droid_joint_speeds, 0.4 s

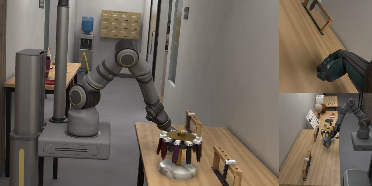R joints 38 37 49 130 46 -19 -72, 457 93 34, 0 0 -100, 95 31 0, 25, tips 13 19 104, 18 57 105, 4 57 105. Torso joints 568. Base. Camera 146 -1509 594, 9 98 -19, 99 -8 8

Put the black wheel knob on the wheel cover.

[-0.20, -0.85, -0.55, -0.15, 0.00, 1.50, -0.44, 0.88, 0.000, 0.000, 0.000, 0.000, 0.000, 0.000, 0.000, 0.000, 0.000, 0.000, 0.000, 0.000, 0.000]
